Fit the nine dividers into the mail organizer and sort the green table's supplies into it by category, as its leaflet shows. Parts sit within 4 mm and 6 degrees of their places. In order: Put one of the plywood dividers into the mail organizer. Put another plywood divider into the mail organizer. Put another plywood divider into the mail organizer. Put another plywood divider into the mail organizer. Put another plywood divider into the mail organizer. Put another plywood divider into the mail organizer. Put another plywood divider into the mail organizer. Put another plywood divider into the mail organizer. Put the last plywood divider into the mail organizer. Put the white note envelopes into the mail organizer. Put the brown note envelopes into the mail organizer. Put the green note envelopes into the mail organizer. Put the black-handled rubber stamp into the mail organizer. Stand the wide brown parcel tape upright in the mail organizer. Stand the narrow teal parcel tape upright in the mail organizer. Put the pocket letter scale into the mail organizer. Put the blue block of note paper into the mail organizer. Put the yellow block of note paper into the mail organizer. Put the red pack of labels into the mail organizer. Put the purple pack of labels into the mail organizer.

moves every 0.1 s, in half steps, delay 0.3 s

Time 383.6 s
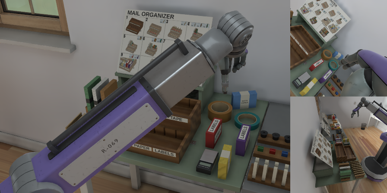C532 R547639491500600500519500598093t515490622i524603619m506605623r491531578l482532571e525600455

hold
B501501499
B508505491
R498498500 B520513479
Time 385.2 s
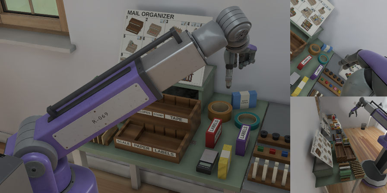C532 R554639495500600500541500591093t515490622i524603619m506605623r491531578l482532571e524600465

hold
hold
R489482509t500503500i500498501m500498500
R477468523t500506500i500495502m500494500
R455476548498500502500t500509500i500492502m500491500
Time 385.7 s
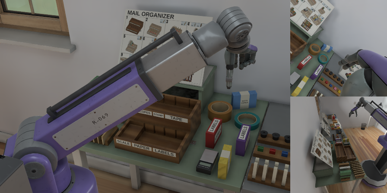C532 R554639495500600500541500591093t515490622i524603619m506605623r491531578l482532571e524600465

R434494569496500502500t500510500i500491502m500490500
R424512576496500504500t500510500i500491502m500489500
R422524574494502506500t500511500i500493502m500489500
R422532572492506506500t500510500i500492501m500489500
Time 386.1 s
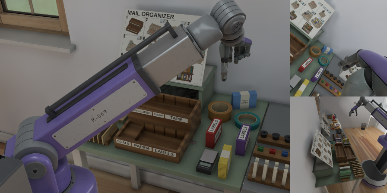C532 R547635502499600499541501591084t515498622i524596621m506598623r491531578l482532571e516597474

R420536572492510506500t500508500i500491500m500489500
R420538570490516505500t500506500i500489500m500489500
R418540570488522505500t500505500i500490500m500489500
R420542568488526505500t500506500i500490500m500490500
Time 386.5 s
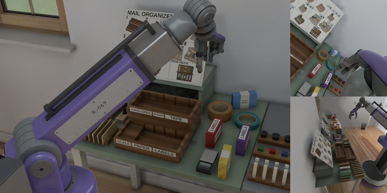C532 R530640518496600493544508589059t515511622i524586623m506584623r491531578l482532571e502602488

R420542566488528503500t500507500i500489500m500490500
R421544564488528503500t500507500i500489500m500494500
R419544562488528501500t500507500i500494500m500494500
R419546560488530501500t500508500i500494500m500495500
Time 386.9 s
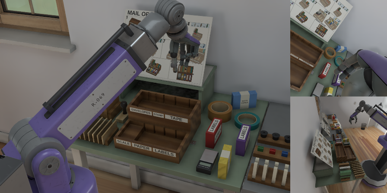C532 R513650533491598485558518579038t515518622i524572623m506570623r491531578l482532571e485608505

R417546560488530499500t500510500
R419548558490530497500t500505500
R417548558490530497500t500505500
R417548554494528496500t500504498i499498499m500498499r500500499l501500499
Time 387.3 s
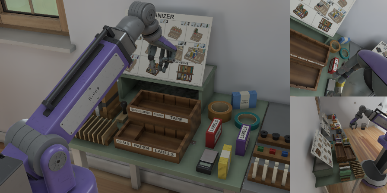C532 R496659546486597478574525563020t515527622i524563623m506562623r491531578l482532571e469616520

R417548554496528494500t500502500i499500500m500501500l501500500
R415550552496530494500i500501500m500501500
R417550550498530492500
R415552550501530490500
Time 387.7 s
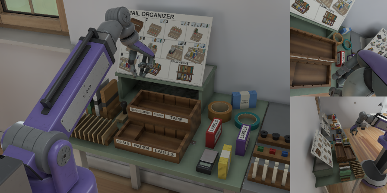C532 R478670558484596475586525544011t516534622i523560622m506560623r491531578l482532570e451624535

R415552548503528490500
R415554546505528490500
R418554544507530490500
R416556544509530490500
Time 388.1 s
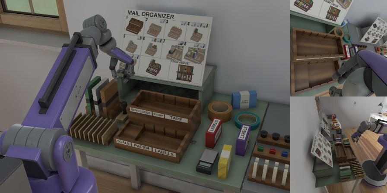C532 R459681569486596477595519523013t515533622i524561622m506561623r491531578l482532570e433634548

R416556542511530489500
R416558538511530489500
R418560538509530490500
R418562536508530492500
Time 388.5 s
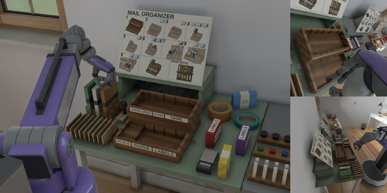C532 R441694579491598485599510502013t515533622i524561622m506561623r491531578l482532570e416646558

R420564534510530495500
R422568532510530495500
R426572530508528494500
R433578526506524496500
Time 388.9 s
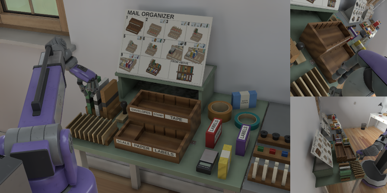C532 R423707587496600493598502481013t515533622i524561622m506561623r491531578l482532570e399658569

R443580521506518498500
R459576514504510500500
R476564507502504500500
R488546501
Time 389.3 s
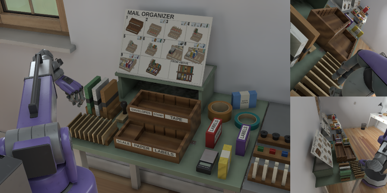C532 R408724594500600499593500462013t515533622i524561622m506561623r491531578l482532570e385673578

R496530500
R500514498
hold
hold
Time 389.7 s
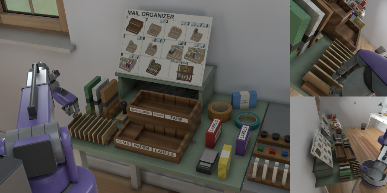C532 R403737596501600500591499459013t515533622i524561622m506561623r491531578l482532570e382683579

hold
hold
hold
R504496498
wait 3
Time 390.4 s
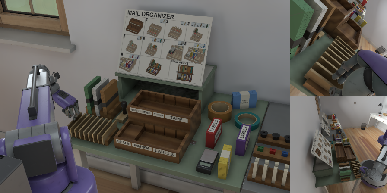C532 R403738596500600500591500459013t515533622i524561622m506561623r491531578l482532570e382683579

R500508500500502500500
R498516500
R498520500
R500520498t500503500i500501501m500498500
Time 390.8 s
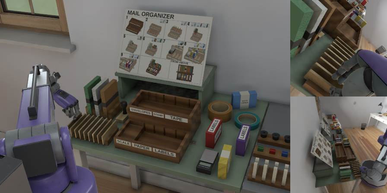C532 R403738596500600500591500459013t515533622i524561622m506561623r491531578l482532570e382684580

R502512498t500506500i500498500m500495500
R504504498t500506500
Rt500506499i500496499m500495500
Rt500501499i500496499m500499500
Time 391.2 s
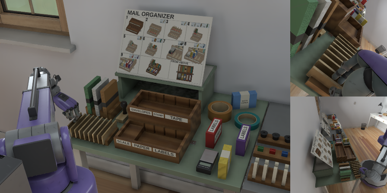C532 R403742596500600500591500458011t515535622i524562623m506560623r491531578l482532570e382687580

hold
Ri500501500m500500499
Ri500506501m500499499
Rt500505498i500503501m500496499r500500499l500500499
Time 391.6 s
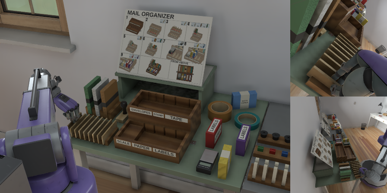C532 R403743596500600500591500458004t515538622i524557622m506557624r491531578l482532570e382687580

R502496498t501509497i499499500m500494498r500499496l501500497
R502484498t501509497l502499496
R502466498m500494497r500499496l502500496
R502448496t500507498m499493497r500499496l502500496
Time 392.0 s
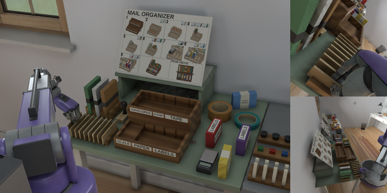C532 R403743596500600500591500458005t515539622i524561623m506557623r491531578l482532570e382687580

R504434494r500499496l501499496
R515418487t499506498i500498499m499495498r500499496l501499496
R529408480r500499496l501499496
R548414468500500498500r500499496
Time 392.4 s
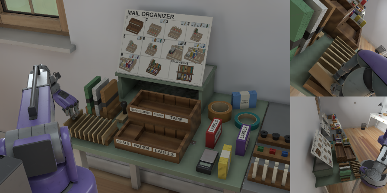C532 R403735596500600500591500458003t516541621i523560622m506556623r492530573l483531564e383679579

R564428459496500494500r500499496l500501498
R577452452491500487500t499505498
R587470453487500481500
R595488455485498479500
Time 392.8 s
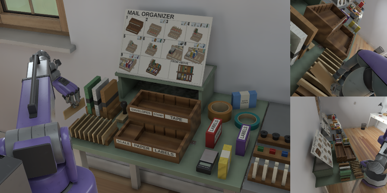C532 R411717591501600500591499458003t516541622i523560622m506556623r492529569l484530559e390664573

R596500457483498477500i500498500r500501498
R598510461481500477500
R598518465481500477500
R598526471483498479500
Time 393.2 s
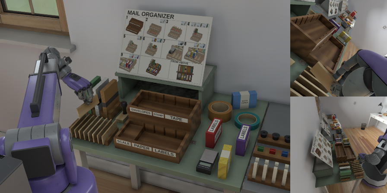C532 R429711581513599491590485460003t516540622i523560622m506556623r492528567l483531558e401666568

R600530473487498483500
R599536477491500489500
R595540481
R581544486
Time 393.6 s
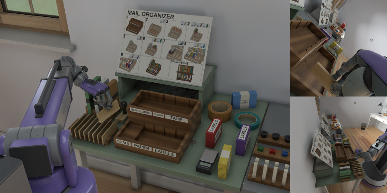C532 R451715574527594479587467464003t516540622i523560622m506556623r492529566l483531558e414675566

R563542491
R538538496
R518530499
R506518498
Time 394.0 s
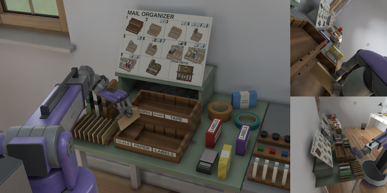C532 R469724570530592476586463464003t516540622i523560622m506556623r492529566l483531558e427683564

R502508498
hold
hold
hold
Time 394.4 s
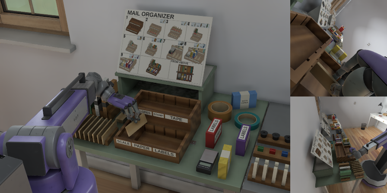C532 R472729570530592476586463464003t516540622i523560622m506556623r492529566l483531558e429687564

R502500498498494500500
R500500498494484500500
R498502498492476502500
R498502498492474502500
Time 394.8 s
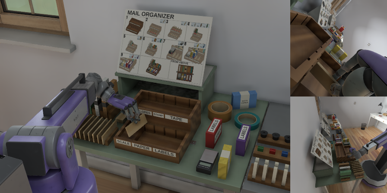C532 R472730570531592476586462466003t516540622i523560622m506556623r492529566l483531558e429687564

R500502498494478502500
R502502498
R502504498t498505498i499497499m500496499r499501498
R502506498
